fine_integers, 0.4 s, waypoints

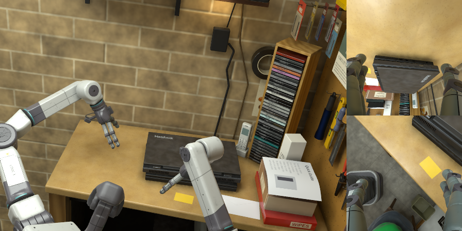R 631 102 155, -2 44 -90, 100 0 -2, 126, tips 0 -75 145, 12 74 147, -12 74 147. L 630 505 144, 40 -29 -87, 61 79 1, 126, tips 0 75 146, 12 -74 147, -12 -75 147. Camera -223 -662 1073, 62 61 -49, 74 -66 12
63119,10213,15494,-19618,-19606,-4362,12610,0,-7498,14513,1152,7385,14660,-1151,7369,14672,63022,50504,14409,8546,25020,-2065,12610,0,7543,14559,1151,-7407,14654,-1151,-7460,14691

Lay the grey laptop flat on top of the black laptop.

done
